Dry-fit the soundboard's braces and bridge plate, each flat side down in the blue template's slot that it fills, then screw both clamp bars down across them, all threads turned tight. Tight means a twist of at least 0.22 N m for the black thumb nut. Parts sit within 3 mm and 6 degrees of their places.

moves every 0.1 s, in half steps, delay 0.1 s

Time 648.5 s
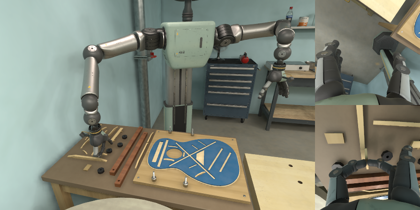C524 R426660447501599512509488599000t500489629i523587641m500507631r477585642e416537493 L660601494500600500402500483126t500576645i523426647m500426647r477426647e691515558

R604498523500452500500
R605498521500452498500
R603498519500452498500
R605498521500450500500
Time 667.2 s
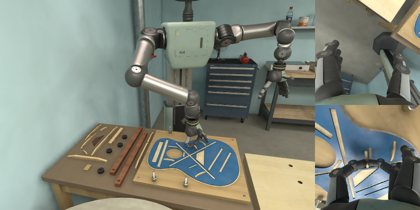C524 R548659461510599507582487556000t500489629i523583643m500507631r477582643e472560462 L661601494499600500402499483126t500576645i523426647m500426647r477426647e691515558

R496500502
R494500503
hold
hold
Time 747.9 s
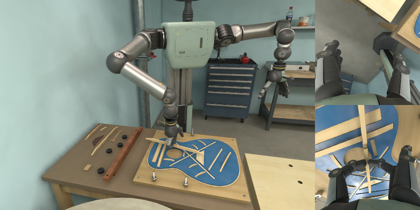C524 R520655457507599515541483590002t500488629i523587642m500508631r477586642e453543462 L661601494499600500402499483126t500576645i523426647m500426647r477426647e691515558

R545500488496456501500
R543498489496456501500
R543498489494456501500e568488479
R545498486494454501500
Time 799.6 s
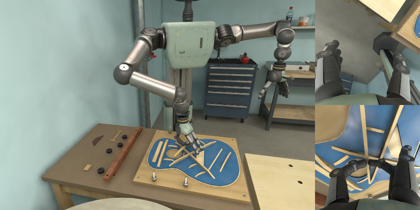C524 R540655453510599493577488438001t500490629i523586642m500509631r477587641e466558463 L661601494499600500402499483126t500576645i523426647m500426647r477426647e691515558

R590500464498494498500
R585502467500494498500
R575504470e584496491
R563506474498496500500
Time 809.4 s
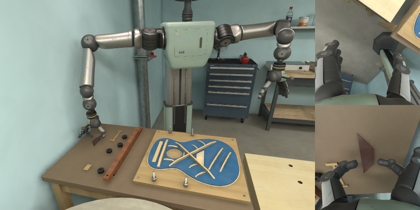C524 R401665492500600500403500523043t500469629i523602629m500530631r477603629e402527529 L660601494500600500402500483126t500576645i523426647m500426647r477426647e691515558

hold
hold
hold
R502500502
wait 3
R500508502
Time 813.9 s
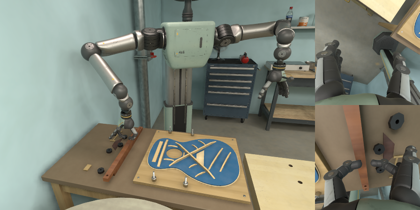C524 R455656474491600502403491523018t500479628i523593637m500515629r477585641e411536501 L660601494500600500402500483126t500576645i523426647m500426647r477426647e691515558

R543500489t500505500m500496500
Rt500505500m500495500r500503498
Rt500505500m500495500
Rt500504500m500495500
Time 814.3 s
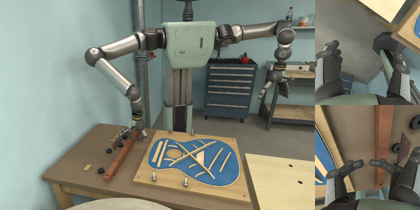C524 R466656470489599502403489523010t500483629i523602630m500511630r477602629e418540491 L661601494499600500402499483126t500576645i523426647m500426647r477426647e691515558

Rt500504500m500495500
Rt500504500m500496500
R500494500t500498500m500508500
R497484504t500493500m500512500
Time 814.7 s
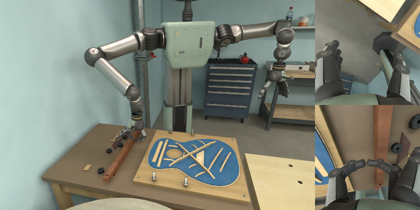C524 R466656471489599502403489523000t500488629i523602630m500505631r477603629e418540491 L660601494500600500402500483126t500576645i523426647m500426647r477426647e691515558

R485474510t500489500m500515500
R470468516500498498500t500488501m500514500
R453472524500498496500t500487500m500513500
R430484533499496494500t500489500m500511500
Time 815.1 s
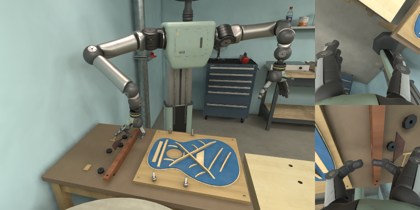C524 R463652472490599502403490522022t500479629i523602630m500519630r477603629e414537496 L661601494499600500402499483126t500576645i523426647m500426647r477426647e691515558

R418502537497494492500
R416522537497494492500
R425536532499494492500t500498500
R442544523499494492500
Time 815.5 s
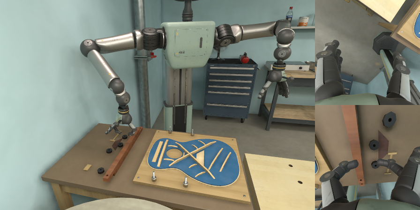C524 R447652479494600501402494519042t500470629i523602629m500529631r477603629e406531513 L660601494499600500402499483126t500576645i523426647m500426647r477426647e691515558

R456544520497496494500
R466538516498498496500
R473530513498498496500
R481522510
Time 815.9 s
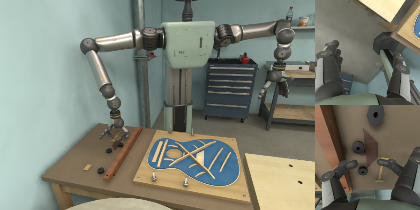C524 R436662483499600500401499516043t500469629i523602629m500530631r477603629e404531518 L660601494500600500402500483126t500576645i523426647m500426647r477426647e691515558

R487512508
hold
hold
hold
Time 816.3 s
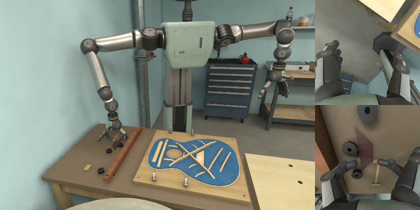C524 R434665484500600499401500515043t500469629i523602629m500530631r477603629e404531518 L660601494500600500402500483126t500576645i523426647m500426647r477426647e691515558

R502506500500500498500
R502514500
R502518502502500500500
R502518502
R500516502
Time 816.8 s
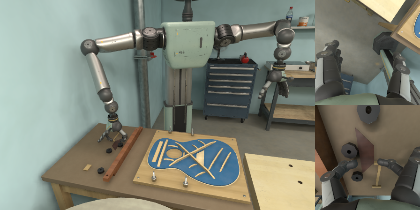C524 R435667484501600500401501515043t500469629i523602629m500530631r477603629e405532516 L660601494500600500402500483126t500576645i523426647m500426647r477426647e691515558

R502512502
hold
hold
hold
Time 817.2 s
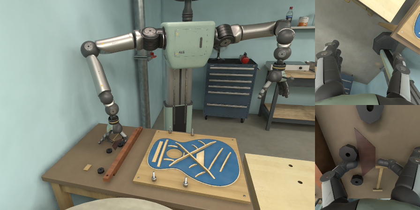C524 R435670484501600500401501515043t500469629i523602629m500530630r477603629e406534514 L660601494500600500402499483126t500576645i523426647m500426647r477426647e691515558

hold
R498500502
R496500502
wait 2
Rm500501501
hold
Rt500505500m500497501
Rt500506500m500495500
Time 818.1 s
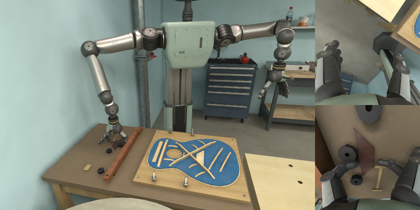C524 R434670484501600500401501515043t500468629i523602629m500529630r477603629e406534515 L660601494500600500402499483126t500576645i523426647m500426647r477426647e691515558

Rt500506500
Rm500495500
Rt500503500m500495500
Rm500495500
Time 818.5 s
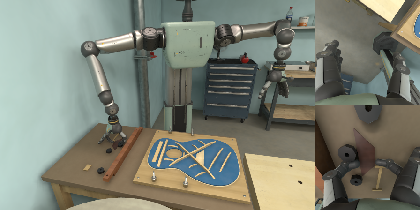C524 R434670484501600500401501515033t500474629i523602629m500525630r477603629e406534515 L660601494500600500402500483126t500576645i523426647m500426647r477426647e691515558

Rt500498500m500495500
Rt500499499m500498499r500499501
Rt500501499i500498502m500496498r500495504
Rt500503499i500494505r500494505
Rt500504499i500492506m500495499r500494505
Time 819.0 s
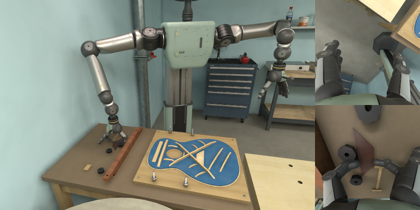C524 R434670484501600500401501515030t500473629i523602630m500521630r477601631e406534515 L660601494500600500402500483126t500576645i523426647m500426647r477426647e691515558

Ri500493506r500494505
Rt500504499i500494505r500494505
Ri500494505r500494505
Ri500494505r500494505
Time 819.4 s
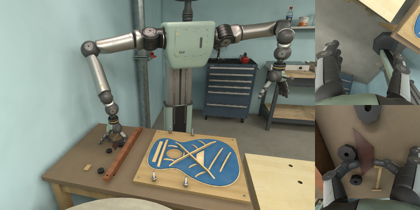C524 R434670484500600500401500515029t500474629i523598633m500521630r477598633e406534515 L661601494499600500402499483126t500576645i523426647m500426647r477426647e691515558

R500500500
R498498498
R498496498
R498494496
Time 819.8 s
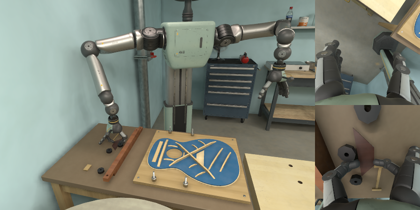C524 R434669484500600500401499515029t500474629i523596635m500520631r477596635e406534515 L661601494499600500402499483126t500576645i523426647m500426647r477426647e691515558

R496492499
R496488500
R500482502
R508472499
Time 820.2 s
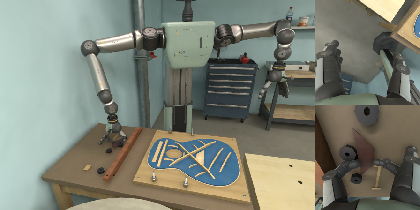C524 R434667483501600500401501516029t500473630i523592638m500520631r477592638e405532516 L661601494500600500402500483126t500576645i523426647m500426647r477426647e691515558

R524460495500500502500t500506498i500499501m500495498
R545448488
R568448479501500504500
R585460473503502506500
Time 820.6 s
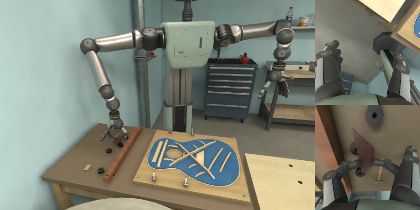C524 R438660482500600500401500515029t500474629i523592638m500521631r477592638e404531518 L660601494500600500402500483126t500576645i523426647m500426647r477426647e691515558

R597476470e528522422
R599490467500502504500e543530408
R598496465501502506500
R599502473501502506500
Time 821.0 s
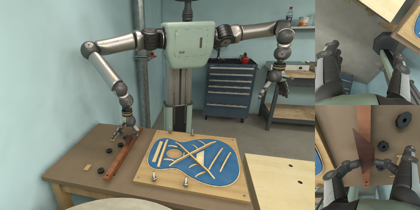C524 R461654474496600501402496517029t500475629i523590639m500521631r477592638e413537499 L661601494500600500402500483126t500576645i523426647m500426647r477426647e691515558

R601500469501502506500
R603498469501502506500t500504498m500493497
R601498469
R601498469501500504500
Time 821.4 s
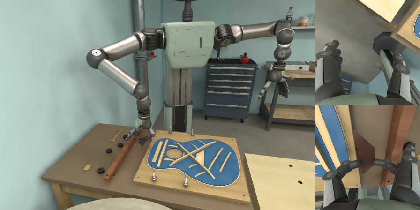C524 R480654468492600502402492518029t500475629i523590639m500521631r477592638e425543483 L660601494500600500402500483126t500576645i523426647m500426647r477426647e691515558

R599498471501502506500e601520425
R599498471501502506500e610508428
R599500469501502504500e617494433
R599500469501502504500e623480438
